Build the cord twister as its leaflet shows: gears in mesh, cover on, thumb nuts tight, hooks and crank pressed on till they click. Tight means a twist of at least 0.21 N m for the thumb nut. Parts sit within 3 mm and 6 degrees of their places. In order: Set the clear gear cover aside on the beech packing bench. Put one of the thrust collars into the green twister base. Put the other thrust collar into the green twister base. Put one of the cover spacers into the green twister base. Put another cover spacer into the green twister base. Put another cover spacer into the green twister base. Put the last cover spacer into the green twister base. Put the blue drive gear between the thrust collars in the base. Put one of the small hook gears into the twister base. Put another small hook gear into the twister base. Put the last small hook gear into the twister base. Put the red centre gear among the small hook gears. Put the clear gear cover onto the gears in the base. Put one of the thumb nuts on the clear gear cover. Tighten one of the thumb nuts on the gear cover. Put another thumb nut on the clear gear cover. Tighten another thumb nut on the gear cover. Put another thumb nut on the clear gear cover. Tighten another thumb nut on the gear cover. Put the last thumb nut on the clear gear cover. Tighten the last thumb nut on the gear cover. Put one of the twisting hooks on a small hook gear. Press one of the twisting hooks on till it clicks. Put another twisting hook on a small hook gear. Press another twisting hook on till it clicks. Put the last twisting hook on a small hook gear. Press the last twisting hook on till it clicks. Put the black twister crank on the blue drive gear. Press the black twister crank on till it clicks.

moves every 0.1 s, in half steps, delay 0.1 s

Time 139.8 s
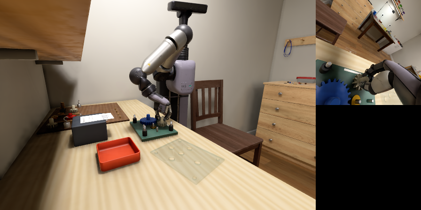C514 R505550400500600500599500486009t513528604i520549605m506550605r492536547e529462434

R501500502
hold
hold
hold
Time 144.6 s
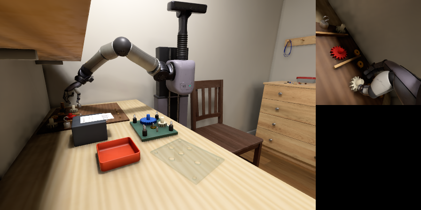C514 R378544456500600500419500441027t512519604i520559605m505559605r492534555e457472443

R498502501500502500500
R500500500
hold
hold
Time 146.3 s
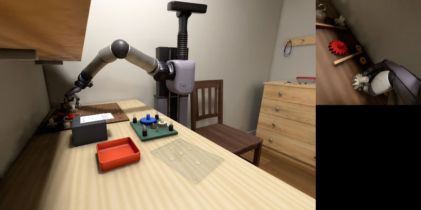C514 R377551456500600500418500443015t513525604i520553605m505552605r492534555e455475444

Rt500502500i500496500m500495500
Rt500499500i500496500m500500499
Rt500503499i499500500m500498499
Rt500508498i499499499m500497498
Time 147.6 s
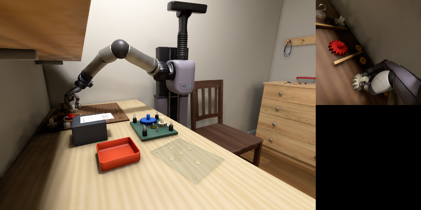C514 R377551456500600500418500443009t513528604i520550605m505550605r492534550e455475444

R502470499r500501499
R507456496500498500500
R519454492500494500500
R540462478500484500500i499497499r500501499
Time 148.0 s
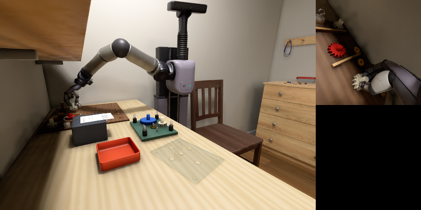C514 R377547456500600500418500442009t513528604i520550605m505550605r492535549e456474443

R572474461500472500500
R599484444500462500500
R617488434500456500500e572452474
R626490429500452500500t500509497i499496499e579452478
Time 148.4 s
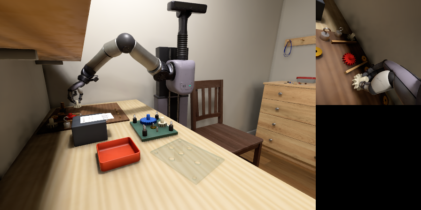C514 R389543450500600500428500431009t513528604i520550605m505550605r492536548e462469440

R629490427502450499500t501510497m500495498r500501499e583456480
R631490427502450499500t501512496i499495498m500494498
R633490426500450500500
R634490427499450498500
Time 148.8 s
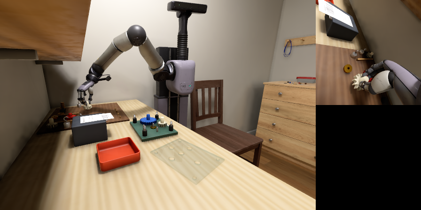C514 R409541438499600500449500414009t513528604i520550605m506550606r492536547e476461436

R634490427499448498500
R632490428501448497500
R631490427500448500500
R631492427500450500500
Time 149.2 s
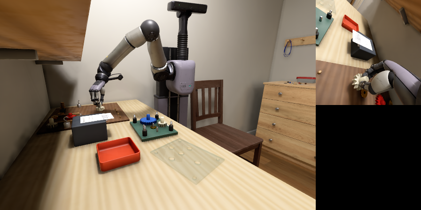C514 R430540426500600500476500403009t513528604i520550605m506550606r492537547e491457434

R632492428500450500500
R632490428501450497500
R630490429501450497500
R630490429499450498500
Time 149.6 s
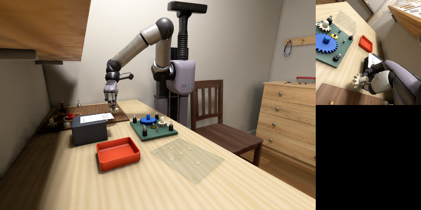C514 R452539414500600500504500400009t513528604i520550605m506550606r492537547e508455434

R630490429500450500500
R632490428500450500500
R632490428500450500500
R630490429499450498500t500509497i500496499m499494497
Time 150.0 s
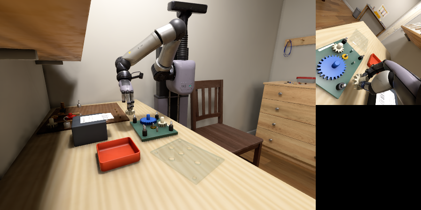C514 R473537402499600500532501405009t513528604i520550605m506550606r492537547e522455437

R628492430499450498500t500510497i500495499m499493497e538492527
R618500436499454498500e507480526
R598514446499462498500t500511497e496484514
R571526464499474498500e495498498
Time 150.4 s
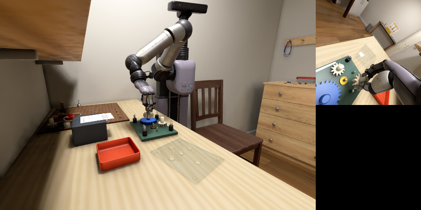C514 R493537390500600501557501418009t513528604i521549605m505549605r492537547e530455441

R541532480
R521528493
R506520499498498501500
R502510499
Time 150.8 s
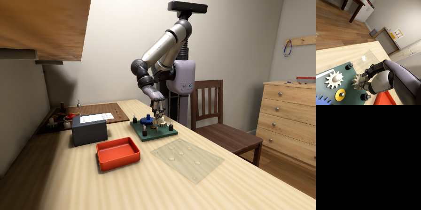C514 R500542386500600500564500423009t513528604i521549605m505549605r492537547e529455441

hold
hold
R501500502
hold
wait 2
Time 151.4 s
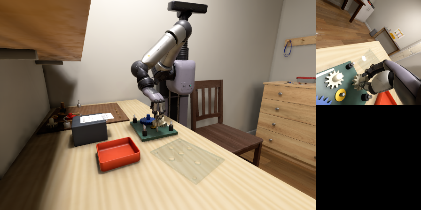C514 R500543386500600500564500423009t513528604i521549605m505549605r492537547e529456440

R501502502500498500500
R500504500
R499508498
R499508498
R499506503
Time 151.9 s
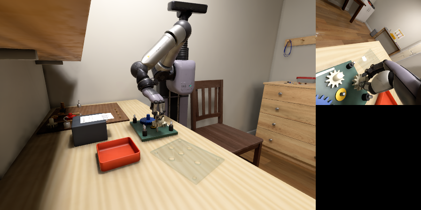C514 R500544386500600500564500423009t513528604i521549605m505549605r492537547e528456439

R501504506
R504502507
R506500503
R506500499
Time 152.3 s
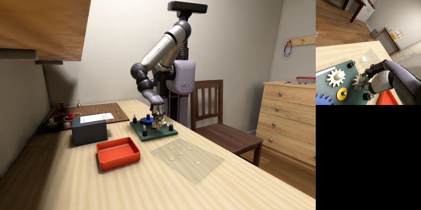C514 R499545386500600500564500424009t513528604i521549605m505549605r492537547e528456439

R504502495
R503512496
R500522500
R499526503
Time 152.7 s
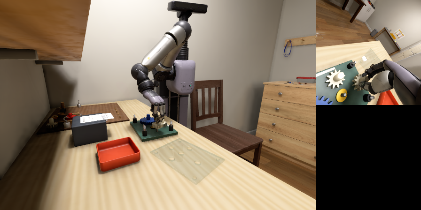C514 R500546386500600500564500424009t513528604i521549605m505549605r492537547e528457438

R499524503
R499516503
hold
hold
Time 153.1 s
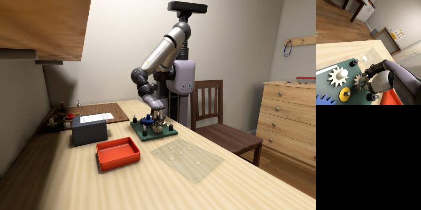C514 R500550386500600500564500424009t513528604i521549605m505549605r492537547e527459436

hold
Rt501508497i499496498m500496498
R501498502t500503499i500499499m500499499
Rt500499500i500501500m500501500
R501492502t500498500i500502500m500502500
R501476502t500497500i500503500m500503500
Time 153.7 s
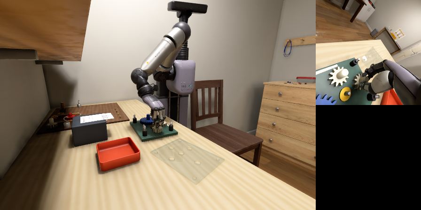C514 R500550386500600500564500424011t513527604i521550605m505550605r492537547e527459436

R497458504500502500500t500499500i500501500m500501500
R482442510500510500500t500495500i500505500m500506500r500499501
R464436517500520500500t500494500i500507500m500507500r500499504
R440450528500532500500i499507500r500499504
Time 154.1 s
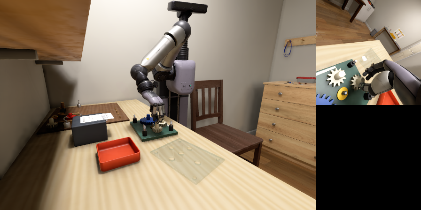C514 R499545386500600500563500423017t513524604i521553605m505553605r492536547e528456439

R423468535500540500500m500503500r500499505
R412484539500546500500r500499504
R407492539500548500500r500499504
R406494540500550500500
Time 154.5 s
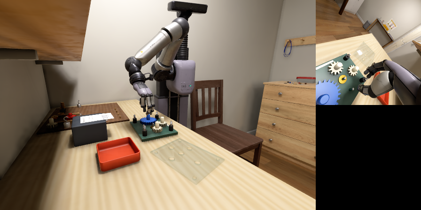C514 R487538391500600500546500411028t512519604i520560605m505559605r492535553e525452442

R407494542500550500500
R406494540501550502500
R408494541501550502500
R406494540501550502500
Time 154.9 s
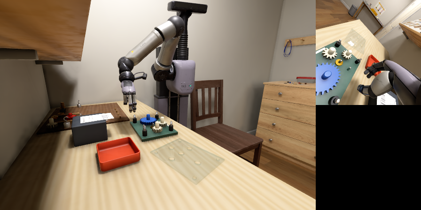C514 R472538398501600500520500402028t512519604i520560605m505559605r492534555e520451441

R407494542500548500500
R407494542500548500500
R407494542500550500500
R406494540501550502500
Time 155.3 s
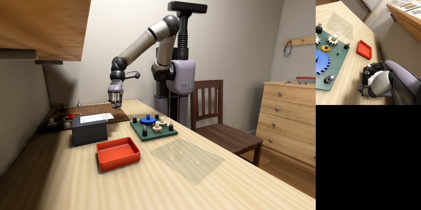C514 R456537404501600500492500400028t512519604i520560605m505559605r492534555e514450440

R407494539501550502500
R407494539501548502500
R406494540499548503500
R407494542499550503500
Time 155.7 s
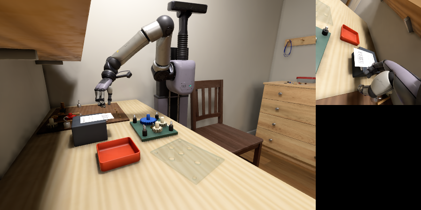C514 R441536410501600500465500406028t512519604i520560605m505559605r492534555e507451438

R406492540499550503500
R407492539500550500500
R407494539500548500500
R408496541501548502500
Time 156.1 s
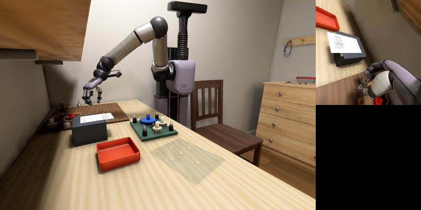C514 R425535417500600500440500420028t512519604i520560605m505559605r492534555e500453436

R412500539501546502500
R427520533501540502500
R444542523500530500500
R467552515498518501500
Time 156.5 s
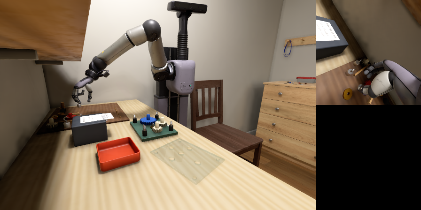C514 R410536423501600500421501438028t512519604i520560605m505559605r492534555e492457433

R484548509
R496530505499504503500
R499514503501502502500
hold
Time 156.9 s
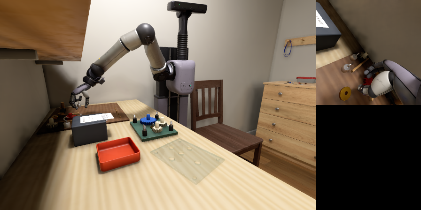C514 R406544425500600500417500445028t512519604i520560605m505560605r492534555e486461432

hold
hold
hold
Re509524479
Re519550460
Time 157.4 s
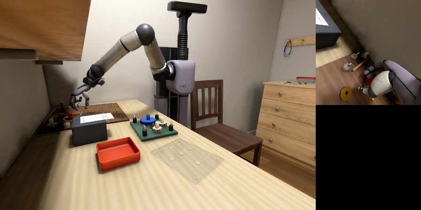C514 R406545425500600500416500445028t512519604i520560605m505560605r492534555e486461431

Re526572447
Re526580447
Re523588451
Re519594455
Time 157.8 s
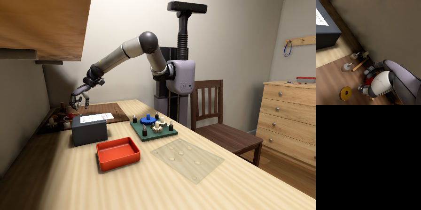C514 R406544425500600500416500445028t512519604i520560605m505560605r492534555e490471424

Re516598462
Re511600469
Re505604477
Re505594484
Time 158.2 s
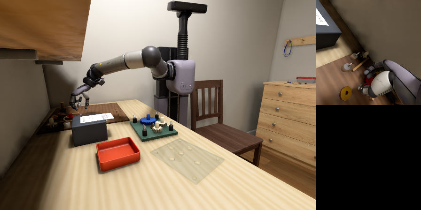C514 R406544425500600500416500445028t512519604i520560605m505560605r492534555e493486418

R503500501
hold
hold
hold
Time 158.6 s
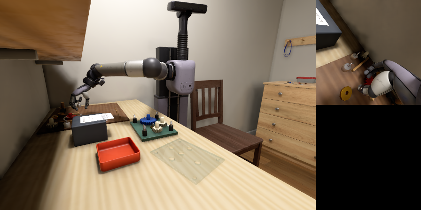C514 R406545425500600500416500445028t512519604i520560605m505560605r492534555e494498416

hold
R491498487
R478498473
R462500450
R447500436e464514506
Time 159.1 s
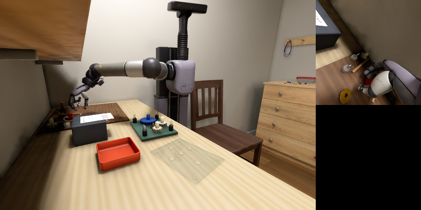C514 R404545423500600500416500445028t512519604i520560605m505560605r492534555e493498416

R438500424
R435500422
R436500421498500501500
R441500425
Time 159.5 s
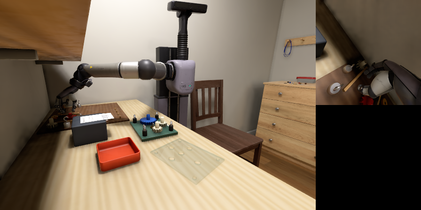C514 R395545411500600501416501445028t512519604i520560605m505560605r492534555e486500417

R453498439
R467496456
R482496476
R492498489
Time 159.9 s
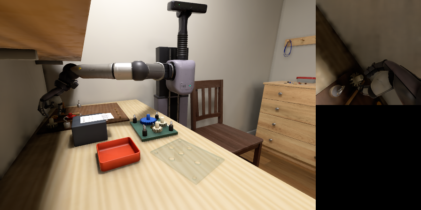C514 R386545401501600500416501445028t512519604i520560605m505560605r492534555e479501419

hold
hold
hold
hold
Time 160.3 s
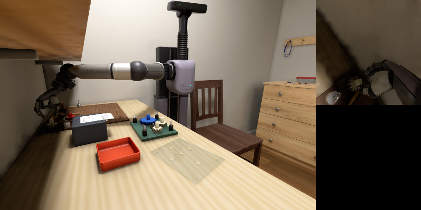C514 R385545399500600500416500445028t512519604i520560605m505560605r492534555e477501420

R503510501
R504524500t500503500i500497500m500498500
R504532500t500504499i500499500m500498499
R503532501t500502500i500498500m500498500
Rt500503500
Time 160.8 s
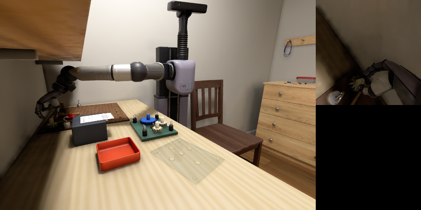C514 R385548399500600500416500445024t513521604i520558605m505558605r492534555e477502420

R501510502t501506499i500498500m500497499r500500499
Rt500501500i500500501m500499500r500499500
Rt500502500i500497500m500496500
Rt500502501i500495500r500500501
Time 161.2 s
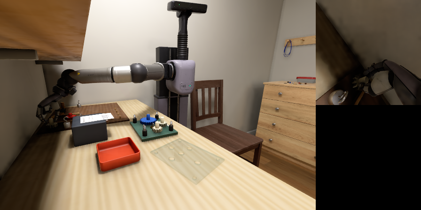C514 R385551399500600500416500445019t513525604i520557605m505556605r492534555e477503420

Ri500494500m500495501
Rt500504500i500495500m500495500
Rt499505500i500495500m500495500
Rt499500500i500494500m500499500
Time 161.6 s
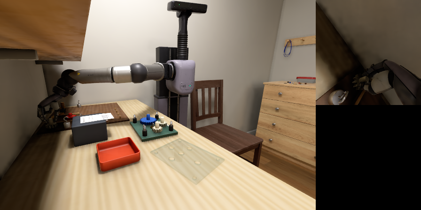C514 R385551399500600500416500445012t513527605i520551606m505551606r492534556e477503420

Rt500503499i500498499m500498499
Rt501508497i499498498m500496498r500500498
Rt502513496i499498498m500495497
Rt501509497m500496498r500500497
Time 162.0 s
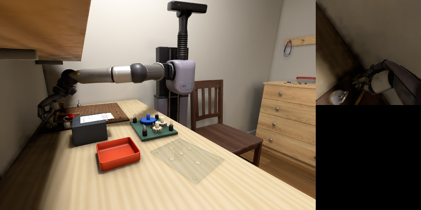C514 R385551399500600500416500445010t513527605i520549605m505550606r492534555e477503420

hold
Ri499496499r500500498
Rm499495498r500500498
Rr500500498
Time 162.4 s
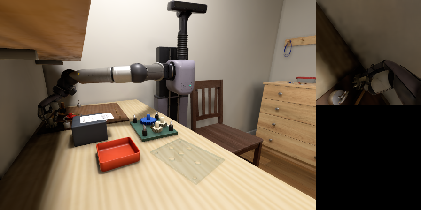C514 R385551399500600500416500445009t513528604i520550605m506550605r492534552e477503420

Rt501509498r500500498
Rm500495498r500500498
Rr500500498
R503490501
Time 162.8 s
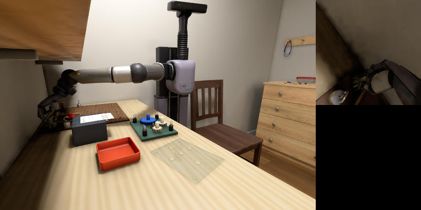C514 R385551399500600500416500445009t513528604i520550605m505550605r492534550e477503420

R503478501
R502468504t500509497r500501499
R504462507
R510466522
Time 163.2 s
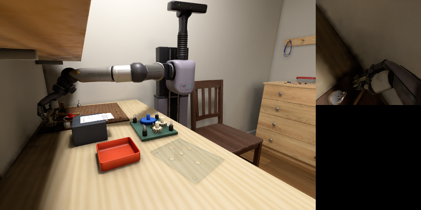C514 R385549399500600500416500445009t513528605i520550605m505550605r492534548e478502420

R521476543i499495498r500501499
R532486562e525492491
R541492576t500510497e533496489
R549494582r499501500
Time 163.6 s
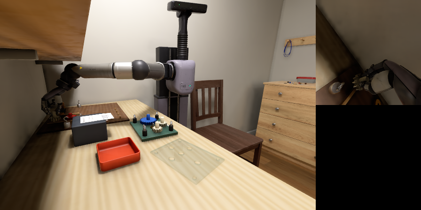C514 R388545405500600500416500445009t513528604i519550605m505550605r492535547e480500419

R559494584t501511497m500494498
R576492581
R595488578
R612486571502492499500t501511496m500494497e576486488
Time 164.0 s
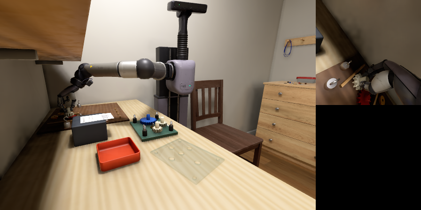C514 R397544418500600499416499445009t513528604i519550605m505550606r491536547e487498417

R621482559502482499500e573490492
R616482542501472497500
R605482522501462497500
R594484510499456498500
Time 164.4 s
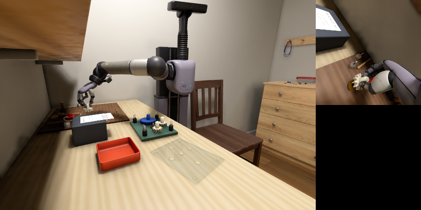C514 R415541428499600500421499439009t513528604i519550605m505550605r491536547e500496415

R589482504500452500500
R585482502500450500500
R585482502502450499500e534492504
R584484500501450497500
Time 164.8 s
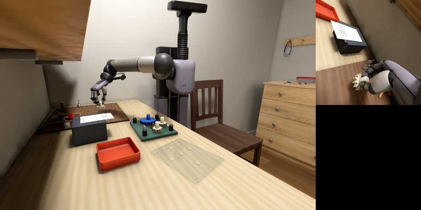C514 R430539429499600499439499421009t513528604i519550605m505550605r491536547e507493415

R584484500499452498500
R585484497499452498500e545462512
R586486490500452500500e552450520
R586488474500450500500e563440527
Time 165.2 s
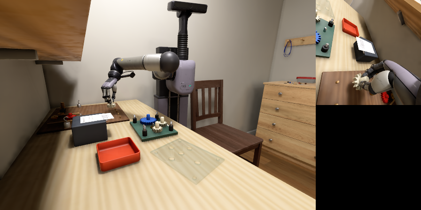C514 R443537429500600500463499407009t513528604i519550605m505550605r491536547e514491416

R588494452502450499500e575458530
R590498431502450499500e583478532
R590502415500452500500e583500532
R591502407500452500500e579510532
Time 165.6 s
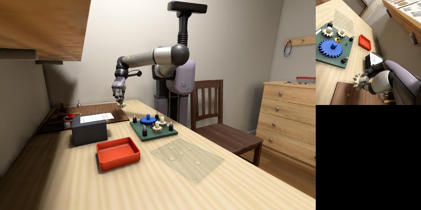C514 R458536422500600500490500401009t513528604i519550605m505550605r491536547e525484421

R591504403499452498500e574512531
R591504403499452498500e564514529
R591506403499452498500e553516526
R584510411500456500500
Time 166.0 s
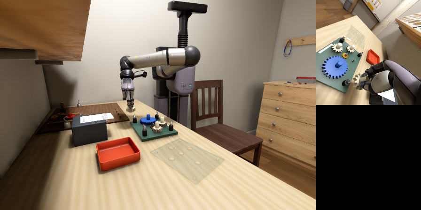C514 R472536407500600500517500402009t513528604i519550605m505550605r491536547e538486426

R573516424500462500500
R554524448498472501500
R532528471497484499500
R515524490
